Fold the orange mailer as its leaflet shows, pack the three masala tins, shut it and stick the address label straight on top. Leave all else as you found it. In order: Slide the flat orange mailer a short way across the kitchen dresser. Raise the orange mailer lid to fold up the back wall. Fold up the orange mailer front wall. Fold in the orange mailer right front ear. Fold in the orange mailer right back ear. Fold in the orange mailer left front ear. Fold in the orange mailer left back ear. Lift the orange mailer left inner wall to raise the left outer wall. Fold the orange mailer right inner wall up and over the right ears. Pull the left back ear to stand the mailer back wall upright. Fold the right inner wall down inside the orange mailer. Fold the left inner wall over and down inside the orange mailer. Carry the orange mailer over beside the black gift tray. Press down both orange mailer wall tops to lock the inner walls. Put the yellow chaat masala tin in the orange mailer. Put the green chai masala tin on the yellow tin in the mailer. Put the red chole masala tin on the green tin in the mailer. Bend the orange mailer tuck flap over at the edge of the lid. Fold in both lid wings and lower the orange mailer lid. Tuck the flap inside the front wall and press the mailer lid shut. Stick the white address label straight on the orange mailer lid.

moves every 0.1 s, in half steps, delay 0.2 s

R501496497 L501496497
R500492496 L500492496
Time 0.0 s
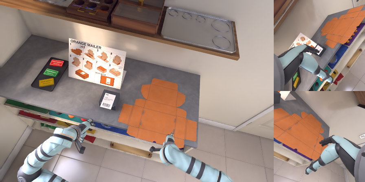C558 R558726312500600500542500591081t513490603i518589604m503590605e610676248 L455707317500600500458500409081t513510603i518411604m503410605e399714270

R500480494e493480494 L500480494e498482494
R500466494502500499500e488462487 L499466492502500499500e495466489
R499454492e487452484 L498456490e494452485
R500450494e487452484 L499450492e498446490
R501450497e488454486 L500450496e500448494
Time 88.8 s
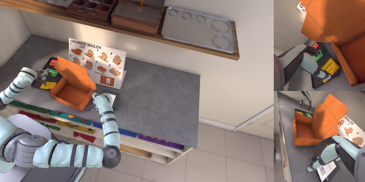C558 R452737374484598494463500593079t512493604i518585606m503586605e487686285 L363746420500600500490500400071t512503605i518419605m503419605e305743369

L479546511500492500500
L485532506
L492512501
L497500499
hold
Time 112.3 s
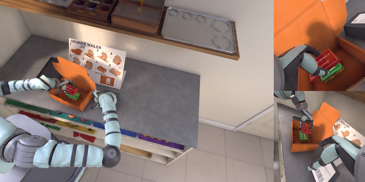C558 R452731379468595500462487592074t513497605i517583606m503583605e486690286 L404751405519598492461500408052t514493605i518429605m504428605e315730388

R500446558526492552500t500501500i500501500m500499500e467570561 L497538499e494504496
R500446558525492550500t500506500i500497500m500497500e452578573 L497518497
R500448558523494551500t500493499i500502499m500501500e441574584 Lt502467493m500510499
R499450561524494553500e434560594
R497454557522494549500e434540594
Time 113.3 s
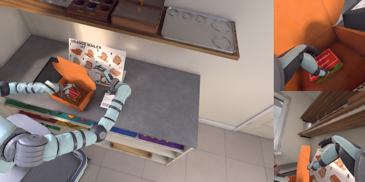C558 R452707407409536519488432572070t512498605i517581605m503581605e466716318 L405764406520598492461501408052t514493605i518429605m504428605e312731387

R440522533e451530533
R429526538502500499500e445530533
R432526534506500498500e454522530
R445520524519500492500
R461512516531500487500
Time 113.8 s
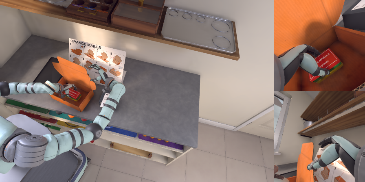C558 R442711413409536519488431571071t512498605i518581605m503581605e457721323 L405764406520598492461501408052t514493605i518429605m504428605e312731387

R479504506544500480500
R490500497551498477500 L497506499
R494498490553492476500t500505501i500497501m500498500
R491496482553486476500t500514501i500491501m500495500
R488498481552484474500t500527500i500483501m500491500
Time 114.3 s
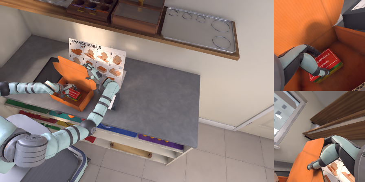C558 R433715417414540531477414546071t513498605i517582605m503581605e450723329 L405764406520598492461501408052t514493605i518429605m504428605e312731387

R488500481551482473500t499534496i500478500m500489499
R489504483548482470500t498529494i501479498m500490499
R490506485545484467500t496517494i502481497m500491499
R492512486540488464500t495496500i502490498m500498500
R493514488538492465500t494488502i501495499m500501500
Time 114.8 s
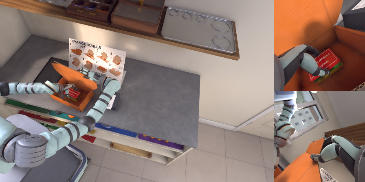C558 R431715412419543540452412497027t520529603i515570606m503569605e449720333 L405764406520598492461501408052t514493605i518429605m504428605e312731387

R494514490534494467500t495485504i501497500m500504501
R495516493531496466500t495484503i502497500m500500501
R498518494531498466500t496480503i503502501m500502501e490514496
R498520494531502466500t496484502i503499500m500497500e485520491
R497516497533506465500t496484501i503500500m500499500e483524485
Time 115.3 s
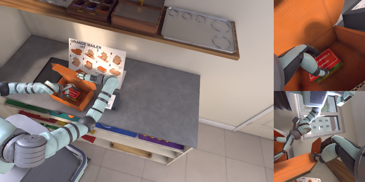C558 R430717410431550553429438467025t516529603i514566605m503568605e449721332 L405764406520598492461501408052t514493605i518429605m504428605e312731387

R501512493531506466500t497487500i503498500
R522500474513502469500t497483499i503502500m500504500
R545486456494500470500t497491499i503497500m500499500
R558478452483500468500t499499500i501498500
R563476459479498465500t501518499i500490499m500494499 L497504499t499475496i499518498m500508499
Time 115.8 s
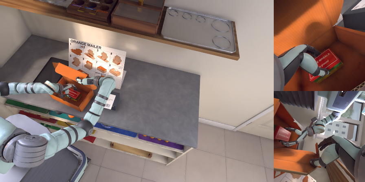C558 R432720407450553568414472458046t513509605i517569605m503567605e447726328 L405764406520598492461501408052t514493605i518429605m504428605e312731387

R562482472479498463500t503530495i499485498m500491498 L497498499t500491500i500506500m500503500
R556490484479498465500t504535490i499481496m500489497 L497494499t500501500i500499500m500499500
R533494491486500477500t500492501i500505501m500504501 L497492499t500501500i500499500
Lt500501500i500498500m500498500
R498496496499500498500 Lt500501500i500498500m500497500
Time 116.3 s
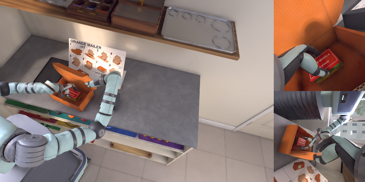C558 R449717398470577556409494459011t514533600i518554603m503558604e465713323 L405764406519598492461500408055t513495605i518428605m504427605e312731387

Lt500505499i500494500m500494500
Lt500509499i500491500m500491500
Lt500507500i500493500m500494500
Rt500499500 Lt500503500i499498500m500498500
hold
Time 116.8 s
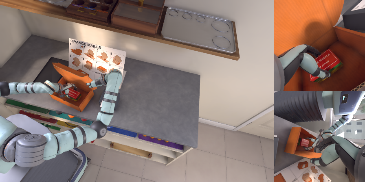C558 R451717397473579555409497460039t513514604i518565605m503566605e466712322 L405764406519598492461501408067t513500604i518421605m504420605e312731387

hold
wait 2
L497480499
L497438499500502500500
L489412500503512501500t500494500i500504500m500504500
L474420500510532503500t500488500i500510500m500510500
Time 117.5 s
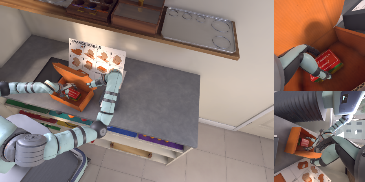C558 R451717398473579555409497460040t513513604i518565605m503566605e466712322 L405763406519598492461500408072t513503604i517418605m504418605e313731387

L461438501515550505500t499487500i500511500m500512500
L453458502517558506500t499494500i500511500m500512500e433452547
L453474502517560506500t500495500i500504500m500505500
L454478504517560506500t500499500
L454478504517560506500t500492500i500504500m500502500
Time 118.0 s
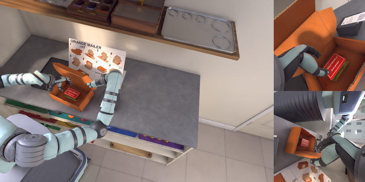C558 R451717398473579555409496460040t513513604i518565605m503566605e466712322 L399745407515599495437506423050t513492604i517429606m504429605e303723396

L455480501517562506500t500499500i500501500m500501500
L455480501517562506500t500496500i500503500m500502500
L453480502517560506500t500501500i500501500
L453480502517560506500
L454480504517560506500t500501500
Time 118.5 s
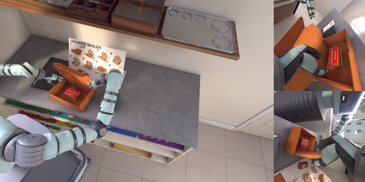C558 R451717398473579555409496460040t513513604i518565605m503566605e466712322 L385738408510599507403511478041t513487604i517434606m504434605e286710403

L455478505517560504500e467462503
L456478509519560503500
L460478514520560501500
L467474526517560495500
L476472542517558489500
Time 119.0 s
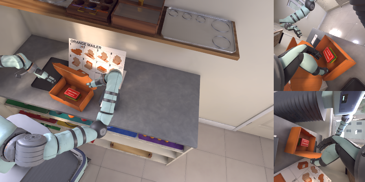C558 R451717398473579555409496460040t513513604i518565605m503566605e466712322 L373733410513597519407506536040t513487604i517435606m504434605e275698404

L484468556517558482500
L492466566514556477500
L496466569514556475500
L496466571514556475500
L496464571515554474500
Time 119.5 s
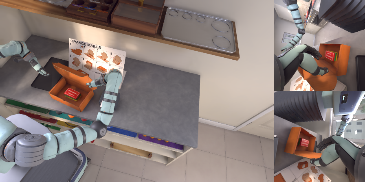C558 R451717398473579555409497460040t513513604i518565605m503566605e467712323 L368725423537590521441506581040t513487604i517435606m504434605e275695405

L497470557513546479500
L499482529509524490500
hold
hold
hold
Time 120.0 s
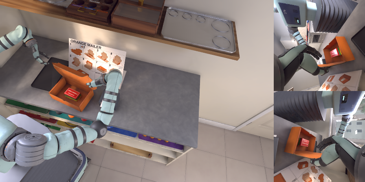C558 R451717398473579554409497460040t513513604i518565605m503566605e467712322 L368717439561579508481504598040t513487604i517435606m504434605e287693410

hold
hold
L501500497
R501498497
hold
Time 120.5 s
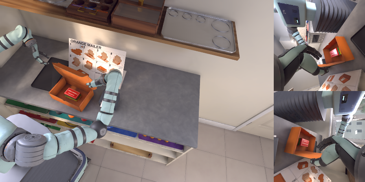C558 R451717398473579555409497460040t513513604i518565605m503566605e467712322 L368717439561579509481504598040t513487604i517435606m504434605e287693410

hold
L499496498
R497496499 L497496499 B500499500
R493496503 L494498502 B500497500
R489498505 L491498504 B499494500
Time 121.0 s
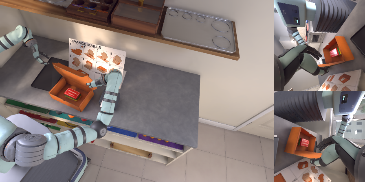C558 R451717398473579555409497460040t513513604i518565605m503566605e467712322 L368717439561579509481504598040t513487604i517435606m504434605e287694410

R489498505 L489496505 B499492500
R487496505e484504515 L485494506 B499490500
R481496508 L481496508 B499488500
R479498511 L479498511 B499487500
R477498512 L477498514 B498486500
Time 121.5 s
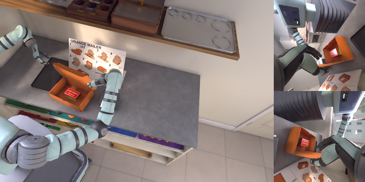C558 R451717398473579555409497460040t513513604i518565605m503566605e468712323 L368717439561579509481504598040t513487604i517435606m504434605e289693408

R476498514 L476496514 B498485500
R475496512 L475496512 B499485500
R477496512 L476496510 B499486500
R479498511 L479498511 B498487500
R477498512 L479498511 B498488501
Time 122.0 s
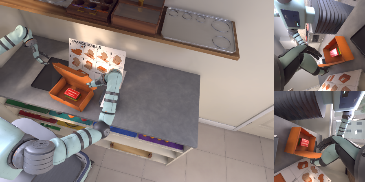C558 R451717398473579554409497460040t513513604i518565605m503566605e470713322 L368718439561579509481504598040t513487604i517435606m504434605e294691403

R480496508 L481496508 B499489501
R485496506 L485496506 B499491500
R489498505 L490496506 B499493500
R493498503 L493498503 B500496500
R496496500 L496498500
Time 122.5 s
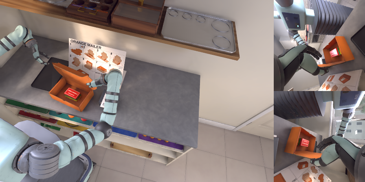C558 R451717398473579554409497460040t513513604i518565605m503566605e473713322 L368717438561579509481504598040t513487604i517435606m504434605e298690400

hold
hold
hold
hold
hold
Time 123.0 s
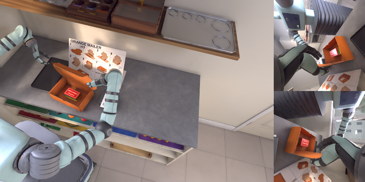C558 R451717398473579554409497460040t513513604i518565605m503566605e473713322 L368718439561579509481504598040t513487604i517435606m504434605e299690399

R496518512502496499500t500505500i500496500m500495500 L516518498502502499500t500495500i500505500m500505500
R489540531502490499500t500504500i500497500m500498500 L533540502502506499500i500506500
R486548536502488499500t500502500m500498500 L538546504502506499500i500506500m500505500
R488544533t500504500i500495500m500494500 L533542502t500496500i500506500m500505500
R485524510504512498500t500504500i500495500 L516524487503486501500t500496500i500506500m500505500
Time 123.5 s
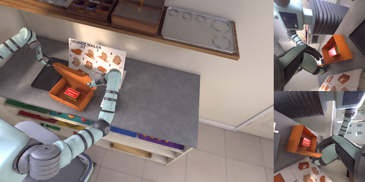C558 R449722401471579554410497456034t513516604i518562605m503563606e470714325 L371722439561579508483503598033t513484604i517439606m504438605e303692400

R481502486501528497500t500504500i500494500m500494500 L499504472503468501500t500496500i500506500m500505500
R479494474501536497500t500504500i500494500m500494500 L494494464502460499500t500496500i500506500m500505500
R479494476502538499500t500504500i500494500m500494500e478548468 L496492465502458499500t500498500i500506500m500505500
R481496484500538500500t500504500i500494500m500494500e472542475 L502494469500460500500t500501500i500507500m499505500
R478498489498536501500t500502500i500494500m500494500 L507498474500460500500i500507500
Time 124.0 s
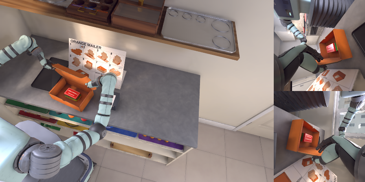C558 R445728403483579559404499473021t513521604i518554606m503555606e465721322 L375728435557579523461501592019t513479605i517448606m504446605e296699396

R477498492500536500500t500499500i500494500m500494500 L511498474500460500500i500507500m500500499
R475498493500538500500i500494500m500494500e490524476 L515496472500460500500t501490498i500505498m500502499
R474498495500538500500i500494500m500494500e492518480 L517496472500460500500t502481496i500507496m500504499
R474498495500536500500t500508498i499496498m500498498e491514484 L519496473500460500500t502477493i499509494m500507497
R474496500500536500500t501516496i499493496m500498497e494510490 L521496476500460500500t501489497i500503497m500506498
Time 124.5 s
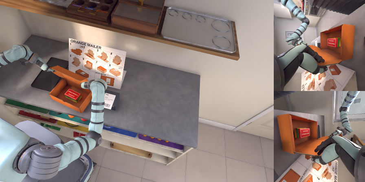C558 R439728401506579561400499510013t513520605i518546606m503545606e459731315 L377729429543579543429500570013t513479604i517459605m503448605e284702389

R474498504500536500500t502522494i499491495m500497497e488508496 L524496479501458502500t501491498i500505498m500506498
R474498506500536500500e492502501 L526496483501460502500t501490498i500506498
R475496508499536498500m501495498e494498507 L527496487502460499500t501488496i499507497
R477496512499536498500t502516495i500495498m501493497e497494514 L530498488502460499500t501487496i499507496
R479496513502534499500m501492497e492494518 L529498491500462500500t501485495i499510495m500503499
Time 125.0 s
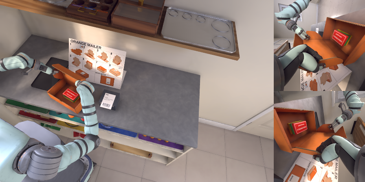C558 R433728402527579555410500544001t513527604i517538602m503544604e457733312 L382728424523579556408500538001t513472603i517461604m503456603e283701388

R486496508502522499500t502517494i499494497e490498513 L517496495501476502500
Rm500494497 L507496497501492502500
Rt501517494m500496498 Lt499485495i497510495
L500498496
R497498497 L502498495
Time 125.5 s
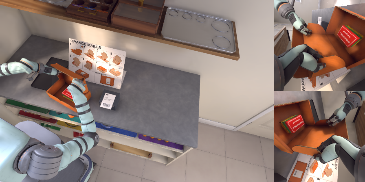C558 R430728404538579549421500561000t513527604i517537602m504541604e455733315 L386728423510579561401500516000t515472604i520461604m503459602e289706390

R488498503e501492508 L511498491
R481498506502498499500e504492509 L517500484502502499500
R478506488516494491500 L504510472517506493500
R477514466529488482500 L489522461531510487500t499481493i496508496
R478520457536486477500 L480528456539514484500
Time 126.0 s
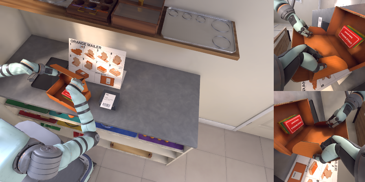C558 R427728405539577551421500561000t514527604i517538603m504538603e456732316 L388728422512577563401501517002t515475604i520462603m503459602e291707390

R479524459538486476500 L482532460541514483500
R481528464537486474500 L486536465541512483500
R482532466535488475500 L487540469542512485500
R483536468534488473500 L486544471544512486500t499479493i496506497
R484538472536488472500 L488546475544512486500
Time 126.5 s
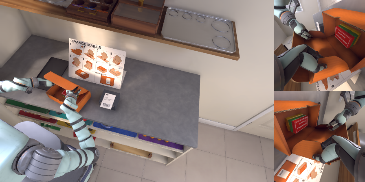C558 R422733395545545577414499551000t514527604i517539603m504538602e458741296 L383735412529546584405508529003t516476604i520463603m503459602e279721371

R485542474535488470500t499517494 L489548479545512488500
R486542477532490472500 L490546480541510490500
R490526487518494482500 L495532487526504494500t499481494i500509496
R494510496506496493500
R498504501
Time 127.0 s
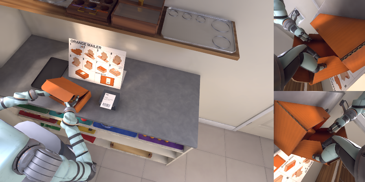C558 R419742388544507589410505544000t515527604i517539603m504538602e455745277 L380745406541507591409506541003t515475604i516461604m503459602e276735344

hold
R500502500t498513496i499494497 L500502500501500502500
R510508492t499505499i500498499 L489510500501492502500t498481493i502510495
R519512484t500499500i500501500m500501500 L474518500501482502500
R516508485t501498500m500502500 L467518503501478502500
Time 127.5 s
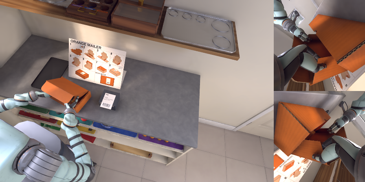C558 R419742388543505590410505543000t514526604i516539603m504538602e454746275 L379745406540505591408505540002t514474604i515461604m503459602e277736340

R506504489t502498500i500503500m500502500 L466512507501478502500t500483495i501512495m500501501
R494508474t501498500i500503500m500502500 L479508506499486503500
R484516455t500495500i501508501m500508501 L493504503499494503500
R478516442t499496500i501511502m500511501 L496502502t502483494i499509495m501502499
R486510439496502502500t499501500i501508501m500511501
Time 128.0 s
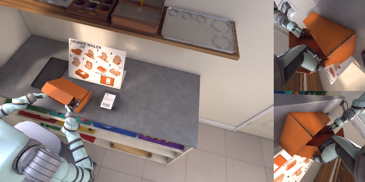C558 R420745382543506590410506543006t515524604i517543603m504542603e455745269 L372748407526505596404505526000t511472604i518462604m503459603e280740328

R520498444480504515500t499497500i500510501m499512502
R554486452463506530500t499492500i500513500m499513501 Li500511495m500502499
R561480469452506535500t499486500i500517501m499516501
R550478486446504533500t499483500i500518500m500517500
R538476504446504531500t500482500i500518500m500518500
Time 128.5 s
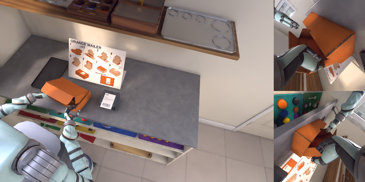C558 R424747366543530585411501545031t513517604i518560605m504561605e460741257 L372749407526505597403505525000t511471604i517461604m504459603e280740327

R533468517445504529500t500485500i500517500m500517500
R533448528447508528500t500490500
R532430537449514529500
R520434548452522530500 Lt503483493i498509495
R503450559456530529500
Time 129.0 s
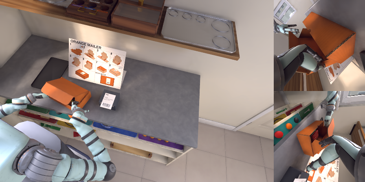C558 R434738369532577555414499550079t513494605i518586605m503585605e482728277 L372749407525505597403505525000t511472604i518462604m504459603e280740327

R487468568457536526500
R477480572459538526500
R476486573460540525500 Lt503483494i497508497m500502499
R477488572462540524500
R480494567465542525500
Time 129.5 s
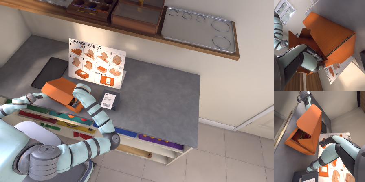C558 R433729385518598509433506574080t513493604i518585606m503586605e485712309 L372749407525506597403505525000t512472604i520462604m504460603e280740327

R483502559467544526500
R488510550469546525500
R491518541471548525500
R493524535475550523500
R496526532477550522500 Lt504483494i497509495m500502498
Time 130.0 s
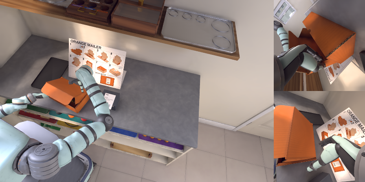C558 R427730401490596473466522591080t513493604i518585606m503586605e475702329 L372749407525506597403505525000t512472604i520462604m504460603e280740327

R495526530475550523500e472510516
R495528530475550523500
R497528529475550523500 Lt505486495i501508496m500502499
R496526528476550521500 Lt505489497i502506498m500501500
R493526526476550521500 Lt505487496i500508497
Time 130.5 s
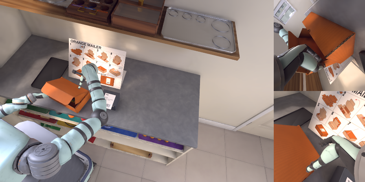C558 R425737410454581463503543590080t513493604i518585606m503586605e467703334 L372749407525506597403504525000t512472604i515461604m504460602e280740327

R491528525474550521500 Lt504485495i498509496m500502499
R481536523476548521500 Lt504483494i499511495m500503498
R469542513480544519500 Lt504486495i501509496
R454540493487528512500 Lt505488496i501507497m500502499
R450532477 Lt503490497i500506498
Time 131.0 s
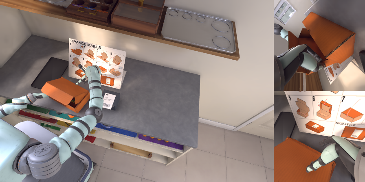C558 R420746418424560475530567568080t513493604i518585606m503586605e460704339 L372749407525506597403504525000t512472604i516462604m504460602e280740327

R466516481 Lt501496499i500502499m500501500
R490502491 Lt499500500i500499500m500499500
Lt500501500i499499500m500499500
Lt500502500i499499501m500498500
Lt501502500i499498501m500497500
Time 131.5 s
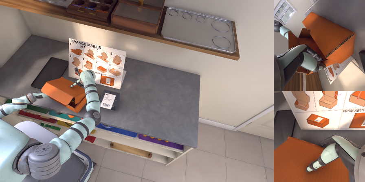C558 R411752415420556479533570563079t513493604i518585606m503586605e457709336 L372749407525506597403504525001t512473604i517460604m504459602e280740327

Lt501505500i499493500m500493501
Lt501505500i500487501m500490502
Rt499500500 Lt500503500i501486501m500490502
Lt500499500i502491500
hold
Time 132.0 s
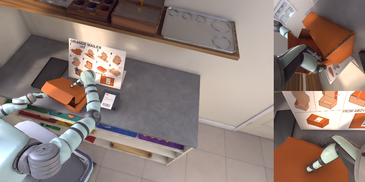C558 R412752415420556479533570563080t513493604i518585606m503586605e457709336 L372749407525506597403504525016t513478604i516451606m504450604e280740327

Lt500499500m500498501
R498498496
hold
Rt498500500
hold
Rt498501500
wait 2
L500496496
hold
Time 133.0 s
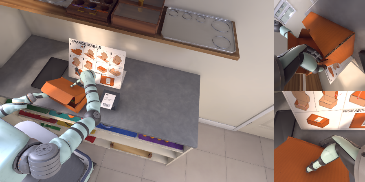C558 R412752415420556479533570563080t513492604i518585606m503586605e457709336 L372749407525506597403504525020t513477604i518445605m504445605e280740327

L501496497
hold
Rt498502500
Rt497502500
hold
R498498496503500497500
R498500494507498495500t497503500 L495496489500494500500
R500500494507498495500 L488494475500486500500
